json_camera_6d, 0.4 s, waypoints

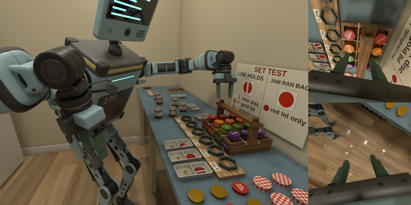R -148 115 400, 12 88 46, 81 18 -55, 55. L 383 -35 878, 2 100 7, 100 -2 5, 52. Base. Camera 460, -1 -95 -32
{"right": {"position": [-0.148, 0.115, 0.400], "rotation": [0.569, -0.443, 0.692, 0.813, 0.180, -0.553], "gripper": 0.055}, "left": {"position": [0.383, -0.035, 0.878], "rotation": [-0.049, -0.074, 0.996, 0.999, -0.025, 0.047], "gripper": 0.052}, "base": [0.000, 0.000, 0.000]}

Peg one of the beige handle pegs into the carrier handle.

{"right": {"position": [-0.148, 0.115, 0.400], "rotation": [0.570, -0.443, 0.692, 0.813, 0.180, -0.554], "gripper": 0.055}, "left": {"position": [0.329, -0.072, 1.018], "rotation": [0.170, -0.095, 0.981, 0.985, 0.051, -0.165], "gripper": 0.052}, "base": [0.000, 0.000, 0.000]}
